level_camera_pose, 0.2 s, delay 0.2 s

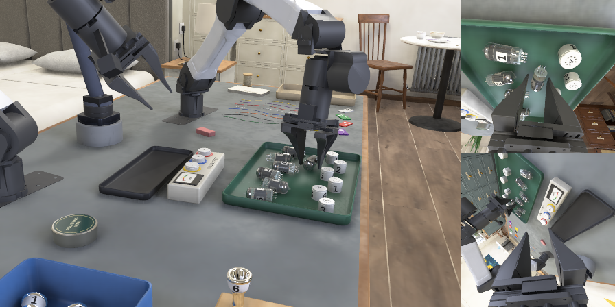R -108 169 717, 55 75 36, -72 65 -24, 38. L 175 325 868, -10 98 -19, 89 0 -45, 35. Camera 344, 1 34 94, 100 -4 0
R473542429555575536428565476038 L544581467490598481589500455035

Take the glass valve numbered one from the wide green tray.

L543580467490598481590501455035
